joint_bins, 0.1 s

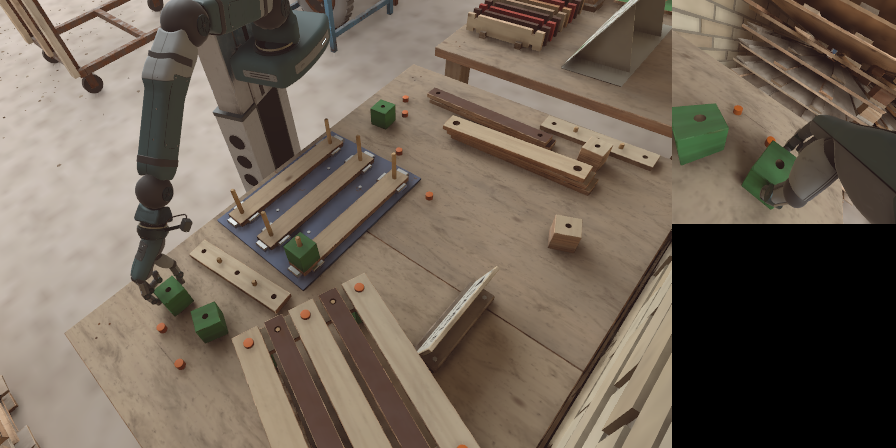R joints 86 64 71 5 22, 137 -722 905, 23 -6 -97, -24 -97 0, 33, tips 15 13 124, 15 78 125, 6 44 67. Torso joints 729. Base. Camera 802 -977 1738, -35 53 -77, 90 43 -12

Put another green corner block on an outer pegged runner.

128 125 129 129 128 48 128 128 128 128 128 128 128 128 128 128 128 128 128
